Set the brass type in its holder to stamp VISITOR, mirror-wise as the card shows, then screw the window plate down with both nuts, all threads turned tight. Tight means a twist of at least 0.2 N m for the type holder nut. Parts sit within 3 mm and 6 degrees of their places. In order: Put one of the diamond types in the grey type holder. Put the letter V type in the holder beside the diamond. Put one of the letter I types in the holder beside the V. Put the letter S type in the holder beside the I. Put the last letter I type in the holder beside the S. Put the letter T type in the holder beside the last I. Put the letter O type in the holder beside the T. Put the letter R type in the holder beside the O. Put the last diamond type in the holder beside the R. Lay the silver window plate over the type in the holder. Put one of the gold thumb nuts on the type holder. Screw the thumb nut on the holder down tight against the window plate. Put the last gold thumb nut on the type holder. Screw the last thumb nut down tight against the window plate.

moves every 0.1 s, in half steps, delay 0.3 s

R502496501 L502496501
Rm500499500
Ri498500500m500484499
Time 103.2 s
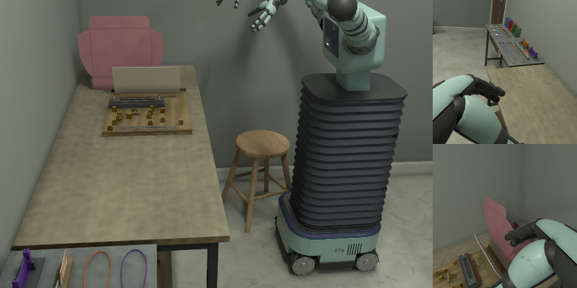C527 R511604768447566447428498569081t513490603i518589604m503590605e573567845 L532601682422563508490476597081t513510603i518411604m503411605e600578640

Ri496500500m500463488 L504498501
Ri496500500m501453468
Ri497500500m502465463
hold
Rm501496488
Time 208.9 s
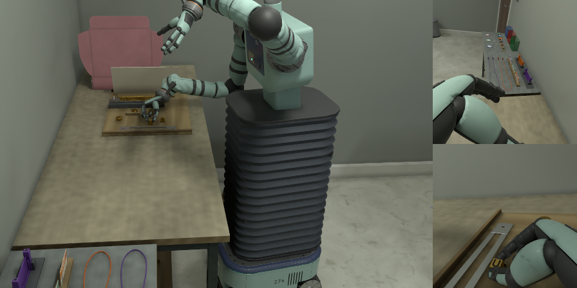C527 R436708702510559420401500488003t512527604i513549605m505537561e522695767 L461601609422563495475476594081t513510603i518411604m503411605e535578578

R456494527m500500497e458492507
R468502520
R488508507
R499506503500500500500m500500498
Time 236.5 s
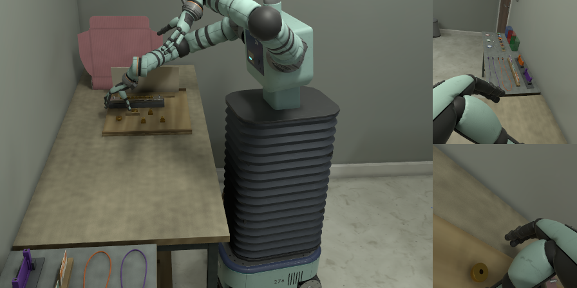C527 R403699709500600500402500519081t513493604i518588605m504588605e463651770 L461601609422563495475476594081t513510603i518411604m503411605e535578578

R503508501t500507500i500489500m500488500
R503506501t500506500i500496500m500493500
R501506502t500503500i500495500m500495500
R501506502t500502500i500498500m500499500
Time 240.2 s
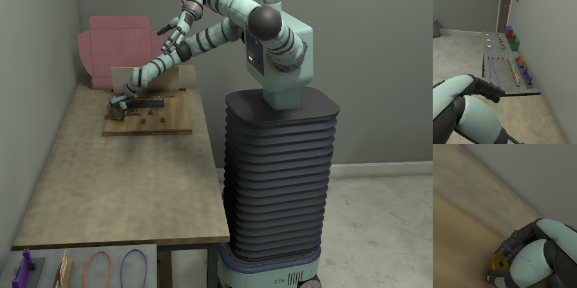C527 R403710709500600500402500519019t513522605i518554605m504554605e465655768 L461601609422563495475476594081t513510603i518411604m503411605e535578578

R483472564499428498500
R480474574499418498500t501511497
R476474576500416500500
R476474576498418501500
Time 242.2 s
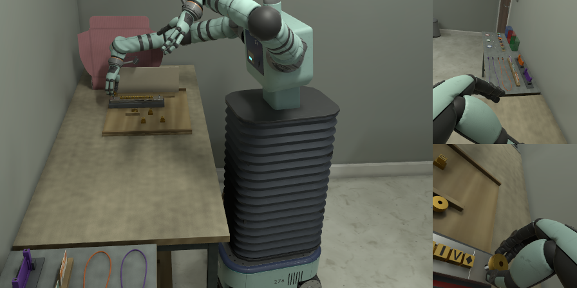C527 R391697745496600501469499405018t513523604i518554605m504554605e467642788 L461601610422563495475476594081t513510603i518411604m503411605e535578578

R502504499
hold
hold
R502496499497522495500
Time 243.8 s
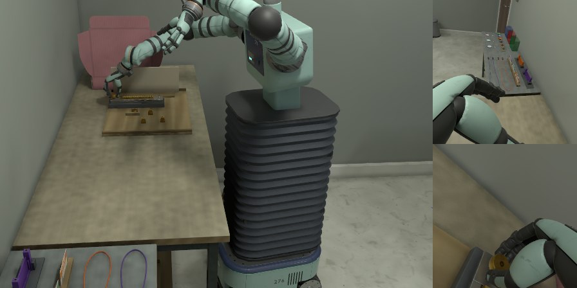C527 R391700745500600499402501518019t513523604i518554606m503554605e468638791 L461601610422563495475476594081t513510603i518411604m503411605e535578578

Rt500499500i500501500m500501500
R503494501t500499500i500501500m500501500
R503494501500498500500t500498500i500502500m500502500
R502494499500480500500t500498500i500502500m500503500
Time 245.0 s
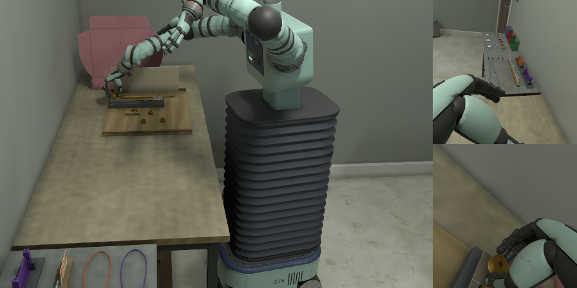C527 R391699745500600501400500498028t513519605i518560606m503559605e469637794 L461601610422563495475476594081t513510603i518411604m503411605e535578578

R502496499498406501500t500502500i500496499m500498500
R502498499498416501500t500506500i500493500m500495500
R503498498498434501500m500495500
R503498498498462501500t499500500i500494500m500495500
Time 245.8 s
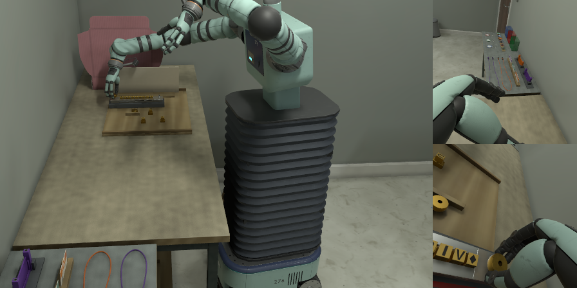C527 R391699745500600499466499406021t513521605i518555606m503555605e466642785 L461601610422563495475476594081t513510603i518411604m503411605e535578578

R503498501500588500500t502512497i500491498m500498498
R503498501500592500500m500496498
R504498500500590500500t502509498
R502498499500592500500m501495498
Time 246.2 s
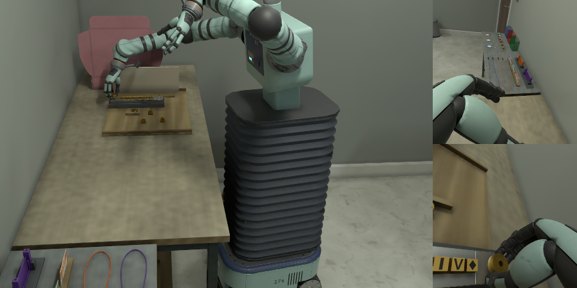C527 R391700745500600500442500419020t512520605i518554606m503553606e469640792 L461601610422563495475476594081t513510603i518411604m503411605e535578578

R502496499499596503500
R503496501499598503500
R503496501501600502500e472516447
R502496499503588501500
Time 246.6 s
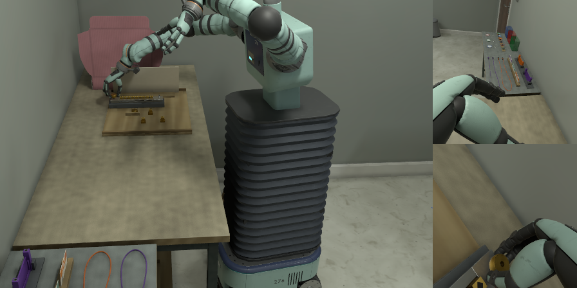C527 R391700745501600500403501475018t512522604i518553606m503554606e469635795 L461601610422563495475476594081t513510603i518411604m503411605e535578578

R502496499503568501500t501508498i499493498
R504496500501544502500t500504499i500497499m500498499
R504494500t501500500i500501500m500501500
R504492500502504499500t500499500i500501500m500501500
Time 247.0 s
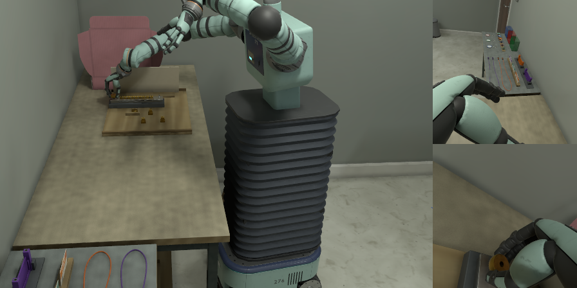C527 R391700746500600499411500545018t513522605i518552606m504553605e465638786 L461601610422563495475476594081t513510603i518411604m503411605e535578578

Rt500498500i500502500m500502500
R502494499500486500500t500498500i500502500m500502500
R502494499500464500500t500496500i500503500m500503500
R503494501500438500500t500498500m500503500
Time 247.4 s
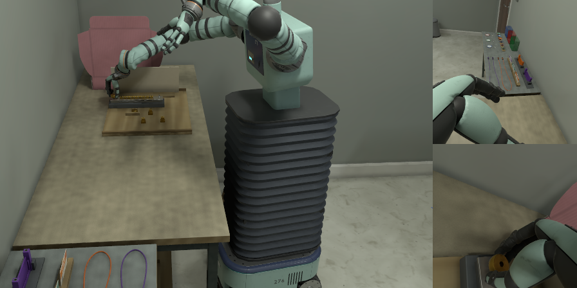C527 R391700745500600500421500561021t513521605i519554606m504555606e463639782 L461601610422563495475476594081t513510603i518411604m503411605e535578578

R503496501500416500500t500499500i500504500
R503496501498406501500t500501500e522478547
R504498500499402498500i499501500
R503496501499404498500
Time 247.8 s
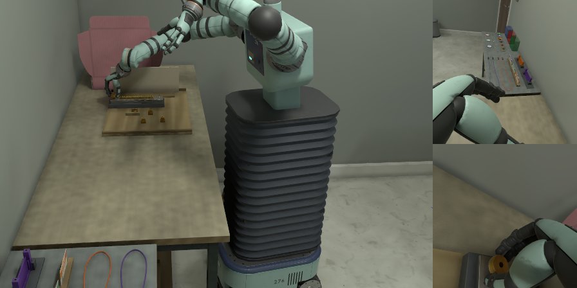C527 R391699745500600500411500545026t513518605i519557606m504557606e465638788 L461601609422563495475476594081t513510603i518411604m503411605e535578578

R501494502498408501500i499500499
R501494502498408501500
R501494502498406501500
R502498499498412501500t500505500i500496500m500494499
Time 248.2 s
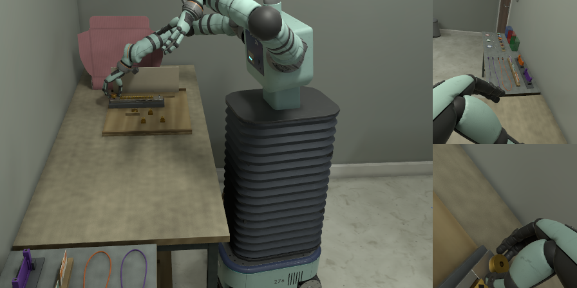C527 R391699745501600501406502467027t513519604i518559606m504559606e469634796 L461601610422563495475476594081t513510603i518411604m503411605e535578578

R503500498498426501500
R503500498498450501500t500505500i500496500m500494500
R503498498500478500500t500499500i500495500m500495500
R503498498501504502500m500501500
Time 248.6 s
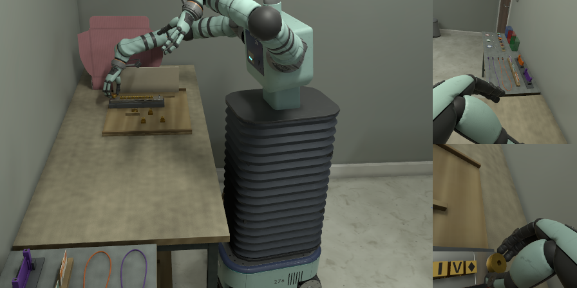C527 R391699746500600500448501414026t513520605i517559605m504558606e468639791 L461601610422563495475476594081t513510603i518411604m503411605e535578578

R503498498501532502500t500503499i500499500m500499500
R503498501502558499500t501510498i500499499m500499499
R501498502502580499500t501513498i500497499m500497499
R503498501500592500500t501511498
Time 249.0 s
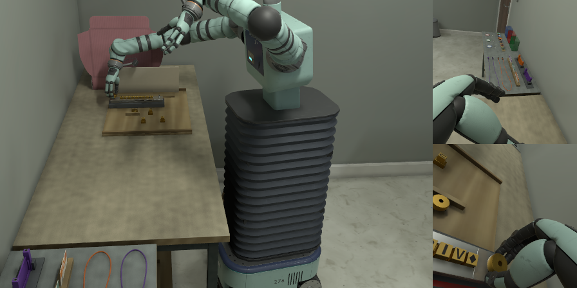C527 R391700745500600500466499406021t513520605i518554605m504553605e466641786 L461601610422563495475476594081t513510603i518411604m503411605e535578578

R503496498498592501500t501509498m500496499
R502498496498590501500i499495498m500495498e499496498
R501498497498594501500
R500496500500598500500i500496499
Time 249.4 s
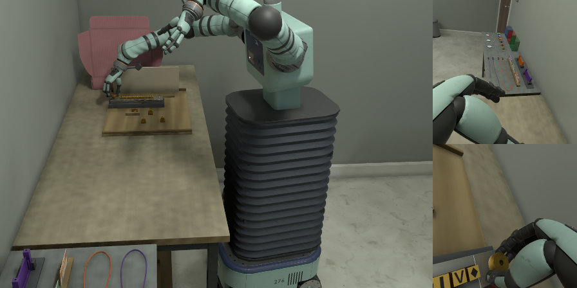C527 R391700746501600501421501438019t513523605i518555605m503554606e469635795 L461601610422563495475476594081t513510603i518411604m503411605e535578578

R500496500501598502500
R500496500501594502500
R503496501503578501500
R503496501502556499500
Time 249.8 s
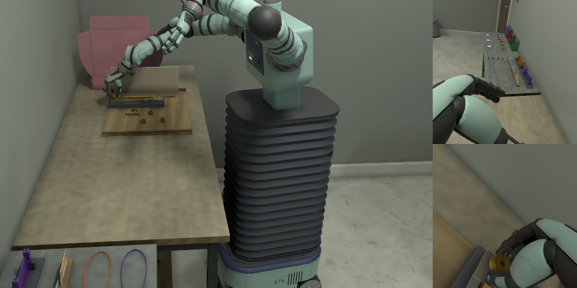C527 R391700745501600499400501505019t513523605i517554605m503554605e468636793 L461601610422563495475476594081t513510603i518411604m503411605e535578578

R502496499502528499500
hold
hold
R503496501t502506499i499498500
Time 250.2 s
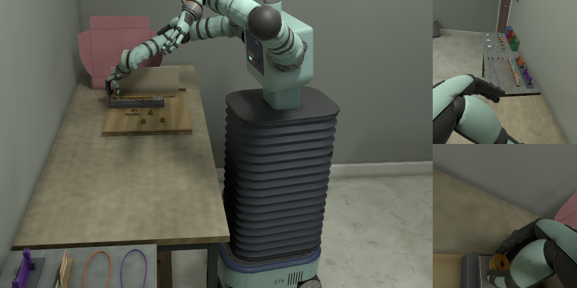C527 R391700745499600499419500559019t513523605i518554605m503554605e464639783 L461601610422563495475476594081t513510603i518411604m503411605e535578578

Rt501504499i500499499m500497499
R503494501t500501500i500499500m500499500
Rt500499500i501500500m500501500
R502492499t500499500i500501500m500502500
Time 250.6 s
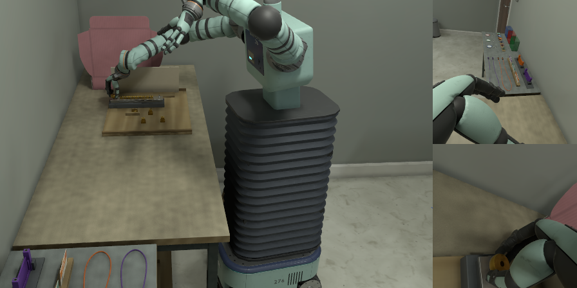C527 R391700745500600500421500561019t513523605i518554605m503554605e463640782 L461601610422563495475476594081t513510603i518411604m503411605e535578578

R502492499500494500500t500498500i500502500m500502500
R503494501500474500500t500498500i500503500m500503500
R503496501500450500500t500497500i500503500
R503496501500424500500t500499500m500503500
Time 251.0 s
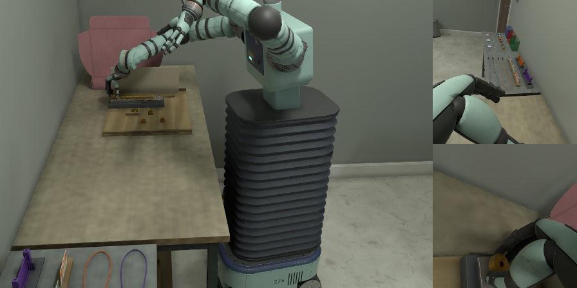C527 R391700745500600500421500561022t513521605i518555605m503555606e463639782 L461601610422563495475476594081t513510603i518411604m503411605e535578578

R503496501500408500500e523478549
R506498501499402498500
R504498500497402499500
R503496501498406501500
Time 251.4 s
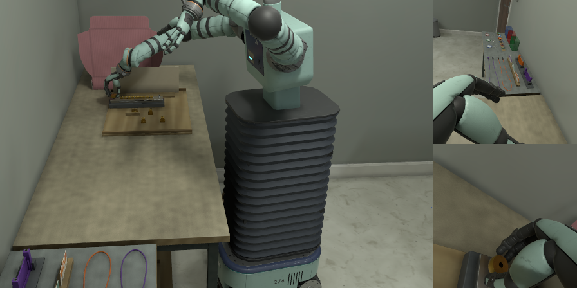C527 R391699745500600500404500529027t513519605i518558605m503558606e466638789 L461601610422563496475476594081t513510603i518411604m503411605e535578578

R501496502498410501500
R501496502500408500500i500501500
R502496499498406501500t500504500i500497500m501496500
R502496499498420501500t500506500i499495500m501494500
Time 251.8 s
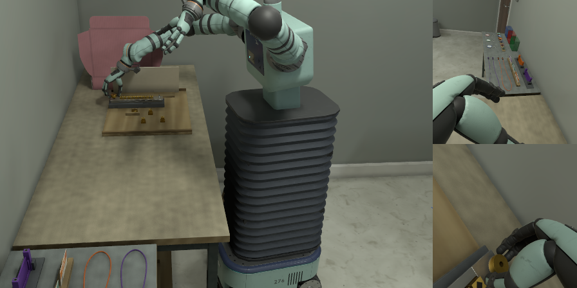C527 R391699745500600501410501457027t513519605i518559605m503560606e470634796 L461601610422563495475476594081t513510603i518411604m503411605e535578578

R503500498498440501500t500506500m500494500
R503500498500466500500t500500499i500495500m500494499
R503498498500494500500i500501500m500494499
R503498498500522500500t500503499i500499499m500499499
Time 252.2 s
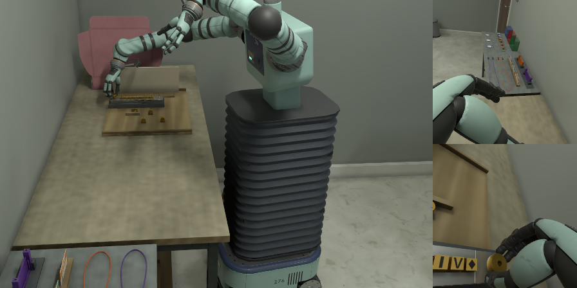C527 R391699746500600500455500411023t513521605i518556605m504557606e467640789 L461601610422563495475476594081t513510603i518411604m503411605e535578578

R503498501502546499500t500509499i500497499
R503496501503572501500t501513498i500494499m500499499
R504498500501590502500t502512498m500497499
R503498498498592501500
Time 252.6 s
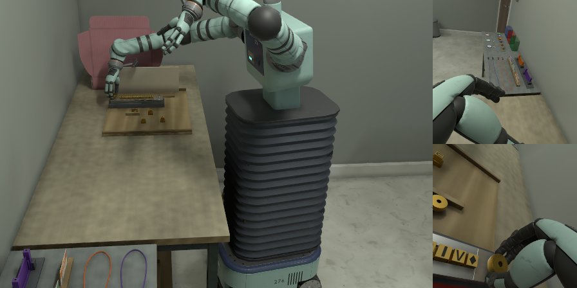C527 R391700745500600499462500408021t512520604i518555605m503552605e466641787 L461601610422563495475476594081t513510603i518411604m503411605e535578578

R504498495497590499500t503509498i499493498
R502498496500592500500e495510491
R501498497500596500500
R501496497501600502500
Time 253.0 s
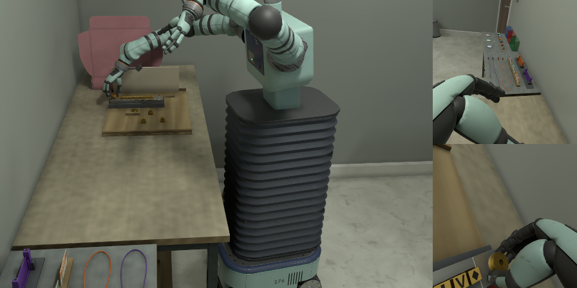C527 R391700746500600501415501447018t511523605i518555606m503553605e470634796 L461601610422563495475476594081t513510603i518411604m503411605e535578578

R501496497501598502500
R501496497501584502500
R501496497502564499500t504509498i500495498
R501496497502538499500t501504500i500498500m500499500
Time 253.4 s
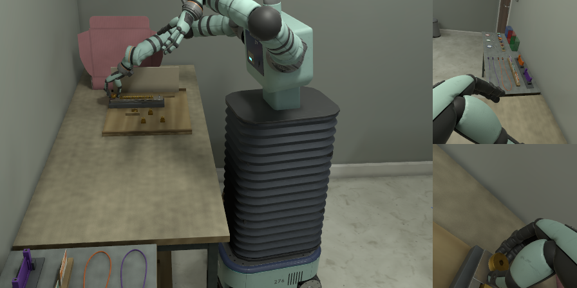C527 R391700746500600499401501516018t511523605i518555605m503553605e467637792 L461601610422563495475476594081t513510603i518411604m503411605e535578578

R502494499t500499500i500501500m500501500
R502494499502504499500i500501500m500501500
R502494499502500499500t501498500i500502500m500502500
R502492499500482500500t501498500i500503500m500502500
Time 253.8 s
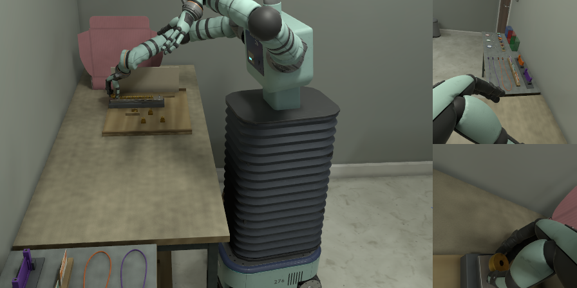C527 R391700746500600499420500560019t511522605i518555605m503553605e463640783 L461601610422563495475476594081t513510603i518411604m503411605e535578578

R502492499500458500500t501497500i500504500m500504500
R503496501500434500500e518484541
R504498502500414500500t500499500m500503500
R504496502500404500500t501501500
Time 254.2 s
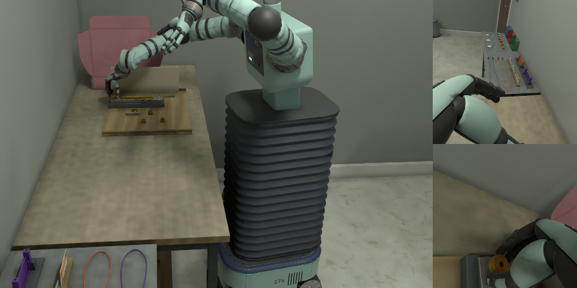C527 R391699745500600500418500557024t511520605i518557606m503556606e464639784 L461601609422563495475476594081t513510603i518411604m503411605e535578578

R504498500499402498500
R503496501499404498500
R501496502498408501500
R499496503498410501500i500499500
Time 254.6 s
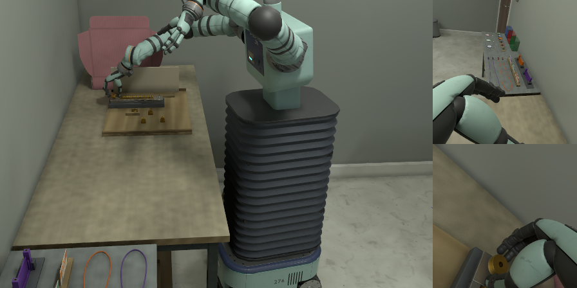C527 R391699745500600500400500509029t511518605i518560605m503559606e468636793 L461601610422563495475476594081t513510603i518411604m503411605e535578578

R501496502498406501500t500502500m501498500
R503496498498412501500t500506500i500494500m501494500
R503498498498430501500t500506500
R503500498500456500500t500501500i500494500m500494500
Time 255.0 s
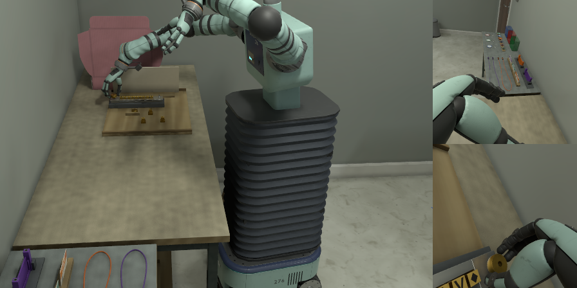C527 R391699745501600501419501441028t512519605i518560605m503559606e470636795 L461601610422563495475476594081t513510603i518411604m503411605e535578578

R503500498500482500500i500499499m500494499
R503498498501512502500t500504499i500498499m500499499
R504498500501538502500t501510498i500496499m500499499
R504498502500562500500t502514497i500494499m500499499
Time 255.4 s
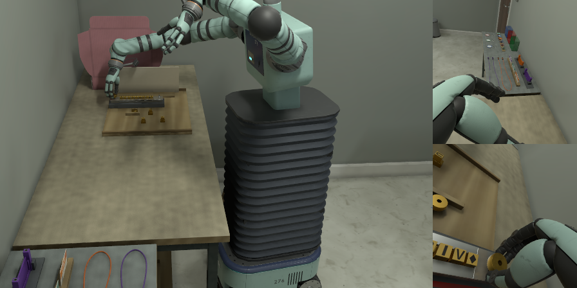C527 R391700745500600500468500405020t512522605i518555606m504554606e465642785 L461601610422563495475476594081t513510603i518411604m503411605e535578578

R503498501502584499500
R502498499500592500500t503510498m500497499
R502498496498590501500i499493498
R502498496500590500500
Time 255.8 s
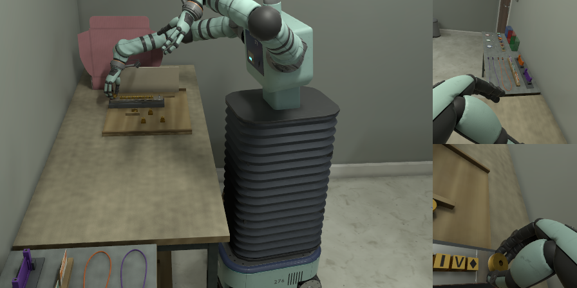C527 R391700746500600500444500417018t511523605i518555605m504553605e469640792 L461601610422563495475476594081t513510603i518411604m503411605e535578578

R501498497498594501500e486500481
R501498497499598503500
R501496497501600502500
R499496498502590499500
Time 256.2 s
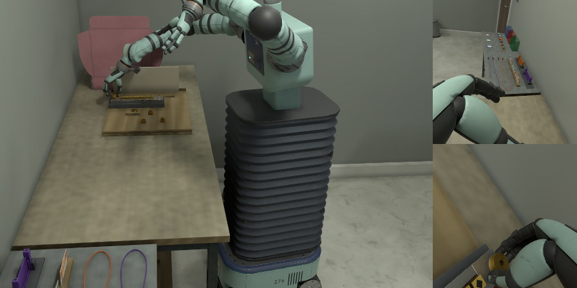C527 R391700746501600500404501472018t511523605i518555605m503553605e469633795 L461601610422563495475476594081t513510603i518411604m503411605e535578578

R501498497502572499500
R502496499503550501500t504511497i500494499
R502496499
R502496499502506499500
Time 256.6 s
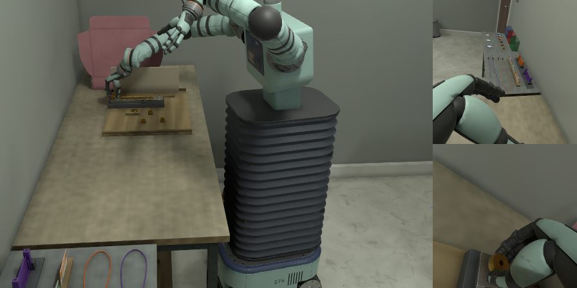C527 R391700746500600499409501542018t511523605i518554605m503553605e464636787 L461601610422563495475476594081t513510603i518411604m503411605e535578578

hold
hold
R499496498500500500500t503506499i499496499m500498499
Rt500501500i500499500m500499500
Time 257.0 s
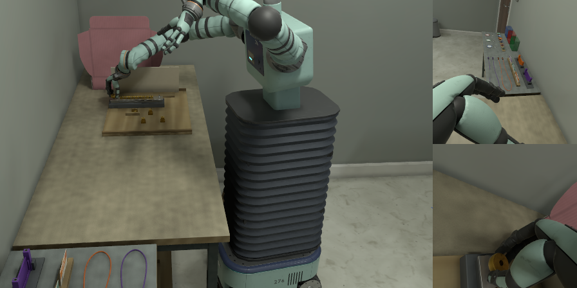C527 R391700746500600500421500561018t511523605i518555606m503553605e462638782 L461601610422563495475476594081t513510603i518411604m503411605e535578578

R502494499t500499500i500501500m500501500
R502492499500496500500t500499500i500502500m500502500
R502492499500476500500t501498500i500503500m500503500
R502494499502454499500t501498500i500503500m500503500
R503496501502430499500t501496500i500504500m500505500e518484541
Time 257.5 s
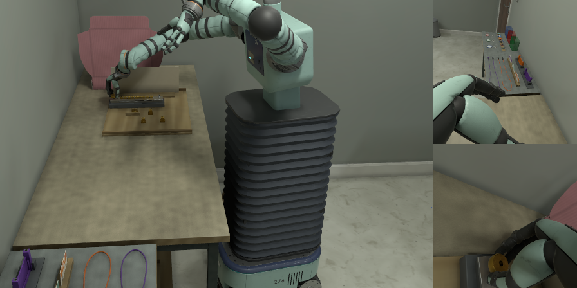C527 R391700745499600500421500561021t510521605i518556606m503554606e462638782 L461601610422563495475476594081t513510603i518411604m503411605e535578578

R504496500499410498500t501498500m500503500
R504496500499402498500t501500500i500501500
R504498502500402500500
R502498503498406501500
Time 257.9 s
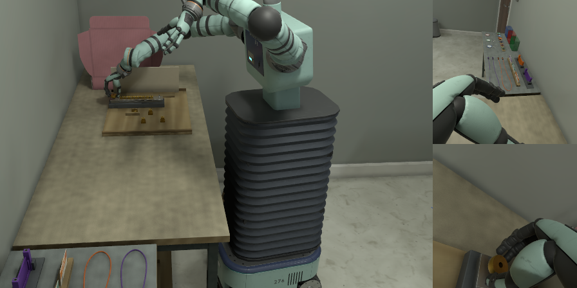C527 R391699745500600500403500523028t511518605i518559606m503559606e465635789 L461601609422563495475476594081t513510603i518411604m503411605e535578578

R501496502498410501500t501500499
R500494500500408500500
R502494499498406501500t500503500i500496500m500497500
R502498499498416501500t500504500i500493499m500494499
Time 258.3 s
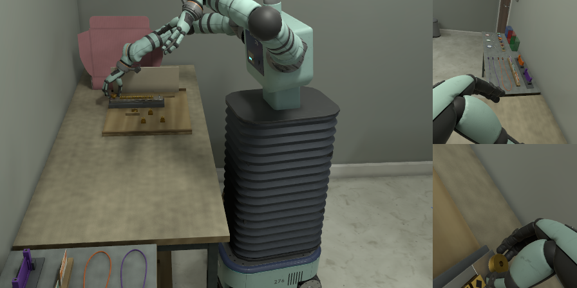C527 R391700746500600501412501452027t512520605i518560606m503559606e469632796 L461601610422563495475476594081t513510603i518411604m503411605e535578578

R503500498498434501500i500493499m500494499
R503500498500462500500t500499500m500494500
Ri500499500m500495500
R504498500500516500500t500503500i500498500m500501500
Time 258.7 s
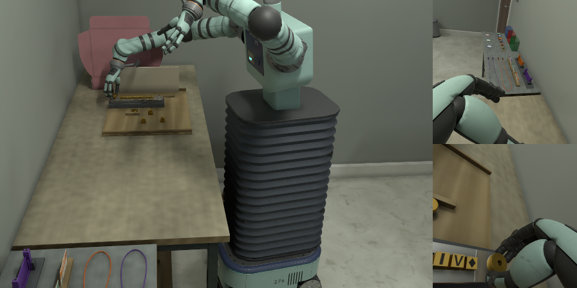C527 R391700746500600500459500409021t513522604i518556606m503556605e467639790 L461601610422563495475476594081t513510603i518411604m503411605e535578578

R503498501500542500500t500508498i499496499m500501499
R504498502502566499500t501511498i499494498m501500499
R503498501502586499500t501509498m501498499
R502496499501592502500i500493498m500497499
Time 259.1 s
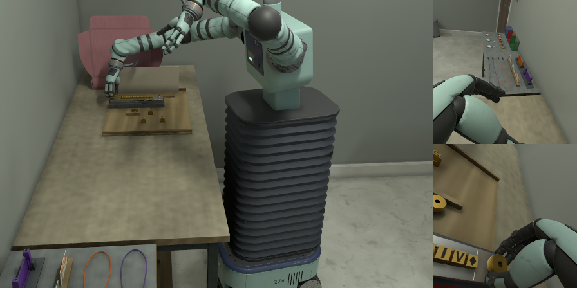C527 R391700745500600500459500409021t513521605i518555606m503553605e466641787 L461601609422563495475476594081t513510603i518411604m503411605e535578578

R505498497498588501500t502507498
R502498496498588501500e497500495
R501496497498594501500t504507498
R502496499499598503500
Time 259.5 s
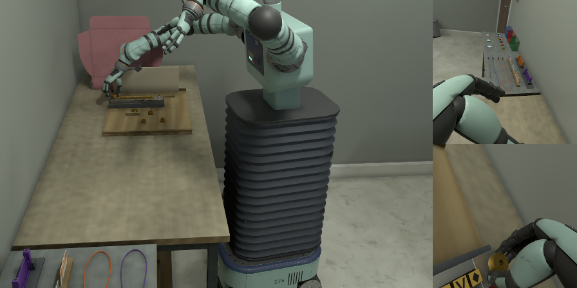C527 R391700746501600501413501451018t511523604i518555605m503553605e469633795 L461601610422563495475476594081t513510603i518411604m503411605e535578578

R501496497501598502500
R501496497502590499500
R501496497502572499500
R501494497503546501500t502504500i500497500m500499500
